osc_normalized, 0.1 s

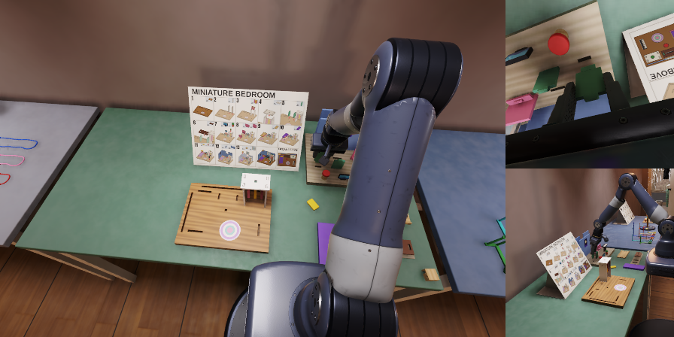R 572 -40 100, 26 -1 -97, 2 100 0, 39. Base. Head 5 55. Camera 14 160 787, 57 5 -82, 10 -100 0

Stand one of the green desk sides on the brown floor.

[-0.012, 0.076, 0.129, -0.001, 0.006, -0.090, 0.99, 0.000, 0.000, 0.000, 0.000, 0.000]
